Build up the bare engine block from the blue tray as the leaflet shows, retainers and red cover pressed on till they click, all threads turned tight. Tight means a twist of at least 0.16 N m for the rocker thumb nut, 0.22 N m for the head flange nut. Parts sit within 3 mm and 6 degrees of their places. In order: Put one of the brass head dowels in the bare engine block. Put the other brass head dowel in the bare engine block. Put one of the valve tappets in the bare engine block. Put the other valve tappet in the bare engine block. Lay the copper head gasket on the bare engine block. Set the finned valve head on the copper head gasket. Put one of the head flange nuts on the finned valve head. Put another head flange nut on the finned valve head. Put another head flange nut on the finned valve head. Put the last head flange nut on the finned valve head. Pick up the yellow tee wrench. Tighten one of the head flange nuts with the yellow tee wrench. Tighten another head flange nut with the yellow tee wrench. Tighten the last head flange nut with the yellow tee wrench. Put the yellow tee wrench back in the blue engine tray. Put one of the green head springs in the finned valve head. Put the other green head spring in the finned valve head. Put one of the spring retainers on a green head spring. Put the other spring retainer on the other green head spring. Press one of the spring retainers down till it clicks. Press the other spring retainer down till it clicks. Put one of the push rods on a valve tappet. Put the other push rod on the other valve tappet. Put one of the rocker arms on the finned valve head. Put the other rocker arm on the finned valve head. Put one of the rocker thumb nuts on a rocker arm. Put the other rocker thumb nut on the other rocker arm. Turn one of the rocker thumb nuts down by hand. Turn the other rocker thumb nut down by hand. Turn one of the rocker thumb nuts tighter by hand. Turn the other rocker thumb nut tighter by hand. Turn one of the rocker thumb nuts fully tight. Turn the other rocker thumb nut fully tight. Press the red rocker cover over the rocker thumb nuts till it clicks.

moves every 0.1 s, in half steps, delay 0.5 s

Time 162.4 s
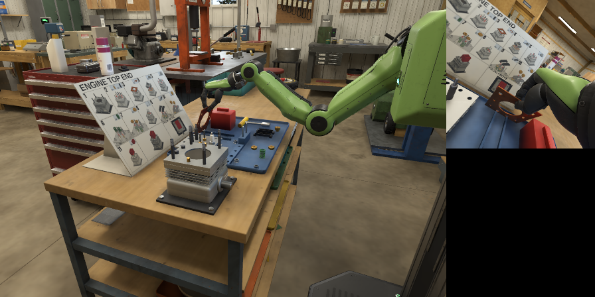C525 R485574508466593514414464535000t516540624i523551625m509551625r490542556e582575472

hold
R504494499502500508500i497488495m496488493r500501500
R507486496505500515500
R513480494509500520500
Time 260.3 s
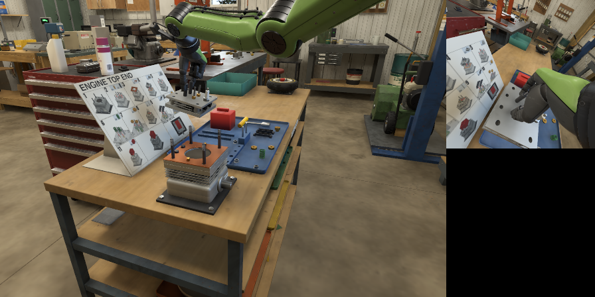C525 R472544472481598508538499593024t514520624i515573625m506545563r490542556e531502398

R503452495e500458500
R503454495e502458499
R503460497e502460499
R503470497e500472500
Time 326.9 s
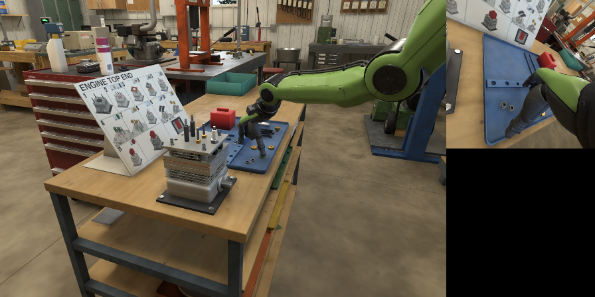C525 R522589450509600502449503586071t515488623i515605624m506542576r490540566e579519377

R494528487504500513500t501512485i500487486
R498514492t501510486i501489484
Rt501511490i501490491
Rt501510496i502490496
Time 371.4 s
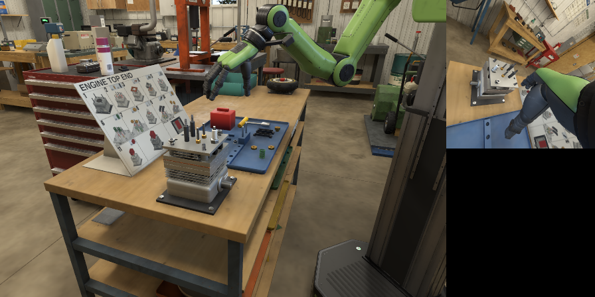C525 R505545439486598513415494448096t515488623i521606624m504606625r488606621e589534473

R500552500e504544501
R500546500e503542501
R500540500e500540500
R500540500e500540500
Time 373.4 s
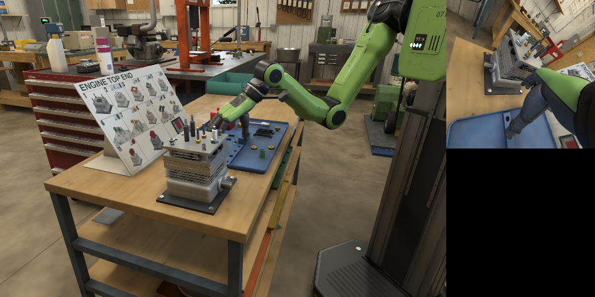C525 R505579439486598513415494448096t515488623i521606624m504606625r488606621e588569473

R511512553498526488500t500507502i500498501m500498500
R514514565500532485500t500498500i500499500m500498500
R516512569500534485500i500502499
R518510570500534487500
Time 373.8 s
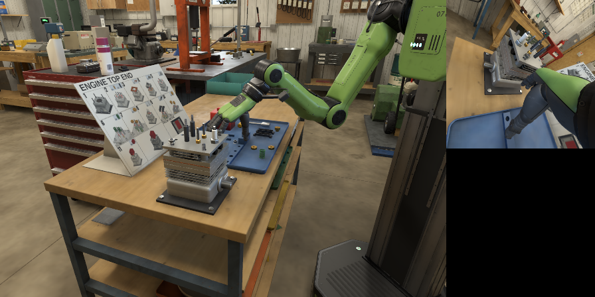C525 R505579439486598513415495448096t515488623i521606624m504606625r488606621e589569473

R517508568501534489500
R517506568501536489500
R519504567501536491500
R519500567504536492500
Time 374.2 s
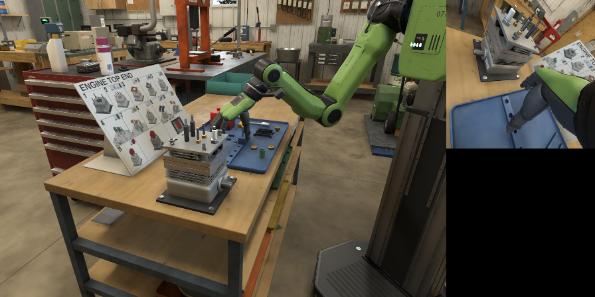C525 R508582451498599514406503466092t515494625i521599626m504603625r488603621e588570480

R519498565504536492500
R518496563504536494500
R520494563505536496500
R519494559506534498500
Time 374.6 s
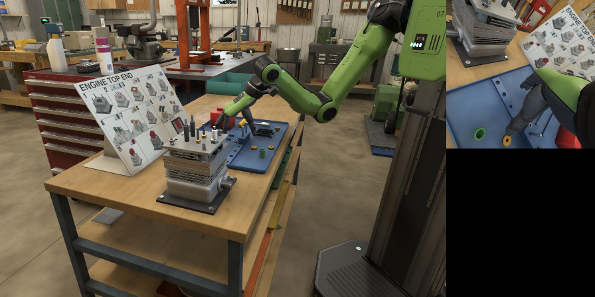C525 R513584465509599513401510492093t515492624i521598627m504603625r488602621e588570491

R516494550504528499500
R512494536504522499500
R506496519
hold
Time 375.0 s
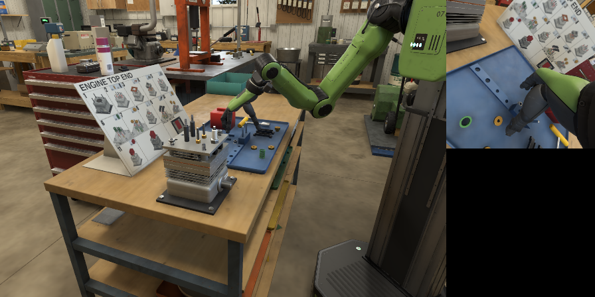C525 R517583479517598512403515519094t515492624i521598627m504603625r488602621e588568501

R501500502500500500500
hold
hold
hold
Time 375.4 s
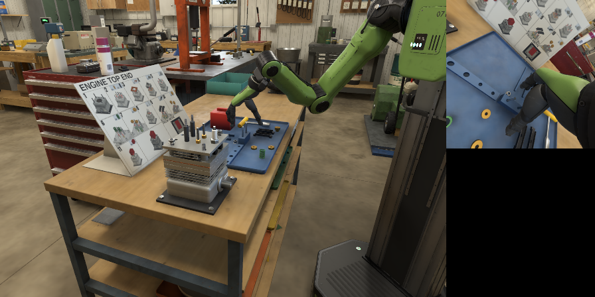C525 R520582488520597510408515537094t515492624i521598627m504603625r488602621e588566508

R515514501
R530528503500498500500
R532534502500496500500
R524534503500496500500
R513536502500496500500
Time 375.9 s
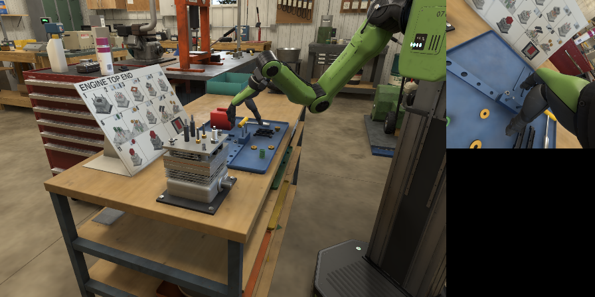C525 R520582488520597511408514538094t515492624i521598627m504603625r488602621e588566509

R504534501500494500500
R500532500500494500500
R500528500500494500500
R499518496500494500500
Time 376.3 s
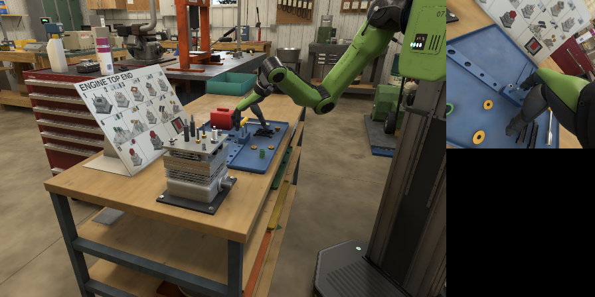C525 R526588489520597511408514536094t515492624i521598627m504603625r488602621e594568511

R498508494500494500500i500504499
R495502491500494500500i501505499
R491500490500494500500
R488500489500492500500i500502500
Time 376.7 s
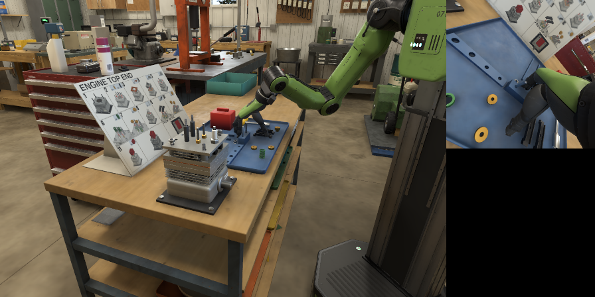C525 R526595489519597512406514532094t515492624i521598626m504603625r488602621e599570513

R488500489500492500500i500501500
R486498490501492502500
R487498492501492502500
R489500491500494500500
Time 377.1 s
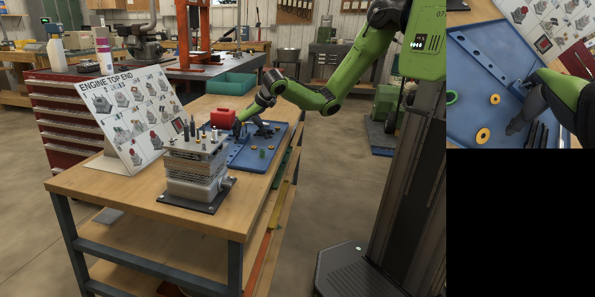C525 R526596488519597513405515528095t515492624i521602626m504603625r488602621e600570512

R489500491500494500500
R491500492
hold
hold
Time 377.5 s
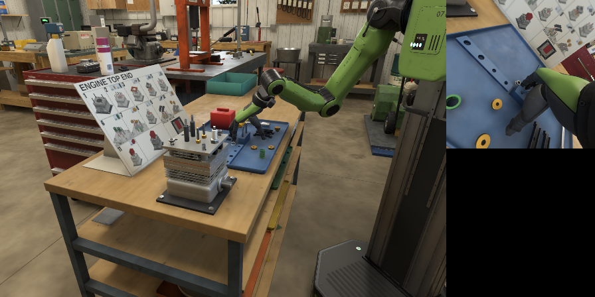C525 R523596486517597514404514522096t515492624i521603625m504603625r488602621e598570510

hold
hold
R509500503500502500500
R518500505
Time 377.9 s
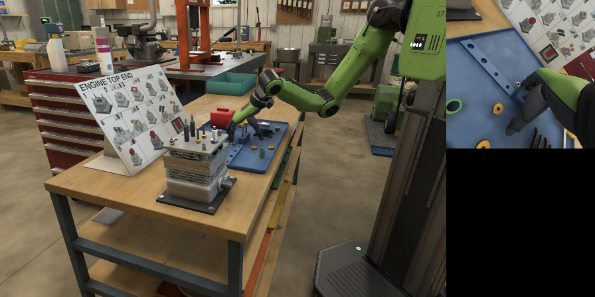C525 R521596485517597514403514519096t515492624i521603625m504603625r488602621e597570508

R521500502
R518500496500496500500
R512500492500494500500
R505500490500494500500
R495502491500494500500
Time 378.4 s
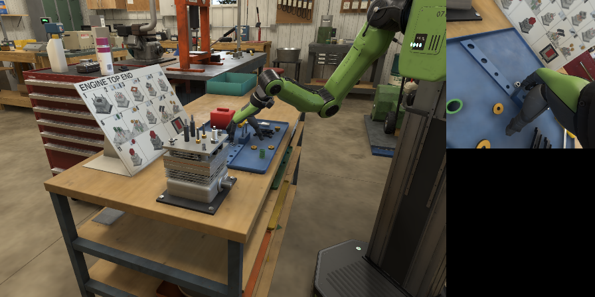C525 R521597485517597514403514520096t515492624i521603625m504603625r488602621e597570509

R489500491
R486500490500496500500
R484500490500494500500
R482500491500494500500
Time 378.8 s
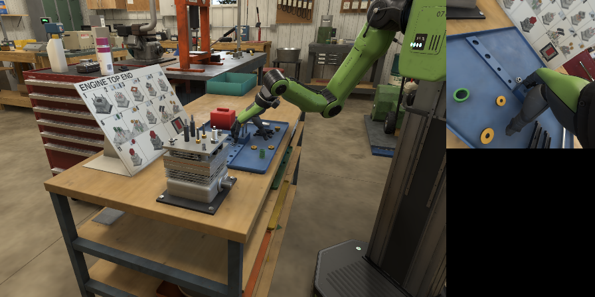C525 R525596485517598515403514518096t515492624i521603625m504603625r488602621e600571510

R482500491500496500500
R482500491500496500500
R485500492500496500500
R490500495
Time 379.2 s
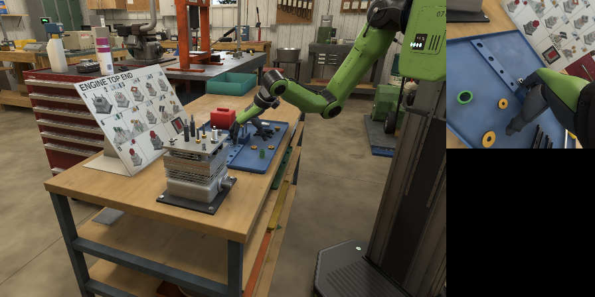C525 R523597483516598515402514514096t515492624i521603625m504603625r488602621e599571508

hold
hold
hold
hold
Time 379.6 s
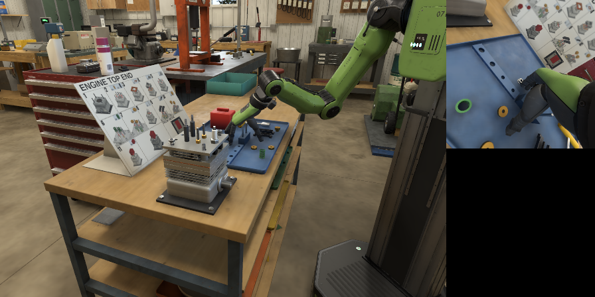C525 R519597481516597516402514510096t515492624i521603625m504603625r488602621e596571505

hold
hold
R501500502
hold
hold
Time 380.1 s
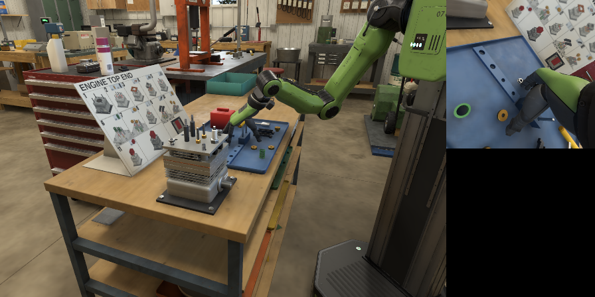C525 R518597480516598516401514509096t515492624i521603625m504603625r488602621e596571504

hold
R507498496500496500500
R515498493500494500500
R513500489500492500500
R505500488500492500500
R498500486500492500500
R492500488500494500500
